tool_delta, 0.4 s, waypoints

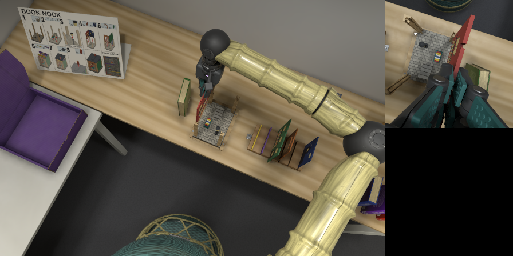R 49 995 445, -7 98 -16, -92 0 40, 3. Base. Camera 1332, 0 96 29, 100 0 0

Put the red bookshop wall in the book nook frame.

R482500597500500500497 B500500500
